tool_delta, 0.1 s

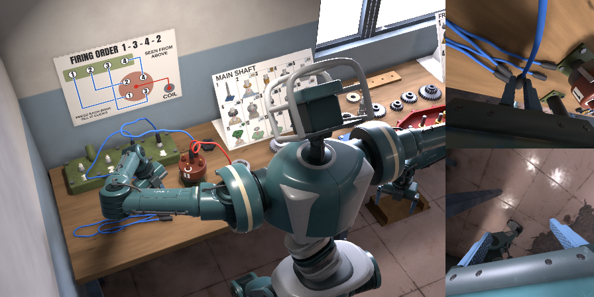R 568 1515 1215, 0 100 0, 92 0 -39, 110. L -254 1392 1176, 36 93 -7, 69 -22 69, 16. Base. Camera 2211, -2 70 71, 100 3 0

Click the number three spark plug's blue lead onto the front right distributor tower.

R500500500 L475511494498516522484
